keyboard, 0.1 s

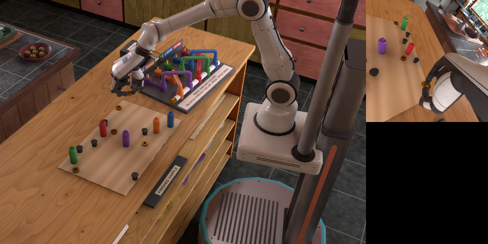R -173 1142 1480, 8 100 3, -95 8 -31, 7, tips 24 46 155, 26 84 156, 9 64 89, -15 61 80, -31 59 72. Base. Camera 1234, 3 65 76, 100 -5 0

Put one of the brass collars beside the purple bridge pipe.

> d7 f1 w23 q2 j1 x7
